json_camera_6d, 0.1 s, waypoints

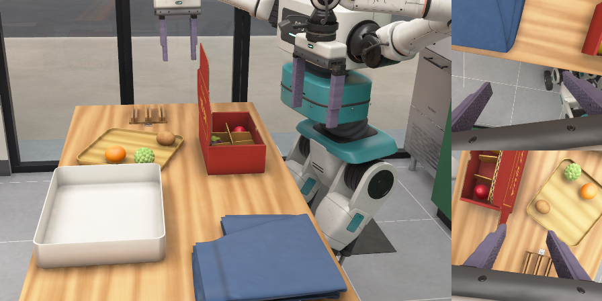R -135 -275 1659, 2 97 24, -96 9 -25, 72. L 198 -87 1276, -3 91 41, -44 -38 81, 128. Base. Camera 691, 3 -91 -41
{"right": {"position": [-0.135, -0.275, 1.659], "rotation": [0.264, 0.228, -0.937, -0.964, 0.086, -0.251], "gripper": 0.072}, "left": {"position": [0.198, -0.087, 1.276], "rotation": [-0.895, 0.162, -0.415, -0.445, -0.380, 0.811], "gripper": 0.128}, "base": [0.000, 0.000, 0.000]}

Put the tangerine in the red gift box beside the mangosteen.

{"right": {"position": [-0.207, -0.203, 1.615], "rotation": [0.019, 0.157, -0.987, -0.999, -0.038, -0.025], "gripper": 0.072}, "left": {"position": [0.198, -0.087, 1.276], "rotation": [-0.895, 0.163, -0.415, -0.445, -0.380, 0.811], "gripper": 0.128}, "base": [0.000, 0.000, 0.000]}
